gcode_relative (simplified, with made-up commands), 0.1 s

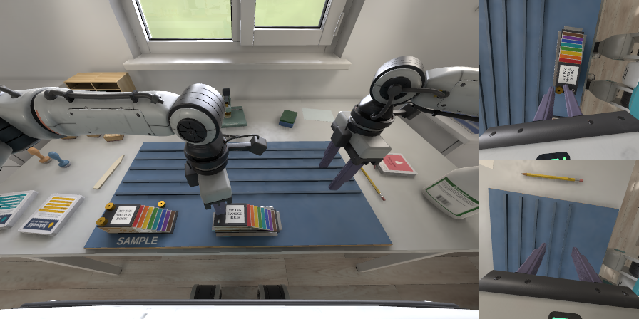R 418 -256 87, 0 0 -100, -100 -1 0, 66. L 330 52 80, 0 0 -100, -96 -27 0, 24. Base. Head 0 49. Camera 148 0 457, 66 0 -75, 0 -100 0

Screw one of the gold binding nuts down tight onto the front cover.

T2 G91 G1 X-0.5 Y0.2 Z-0.2 A0.3 B-0.4 C12.1 S24.0
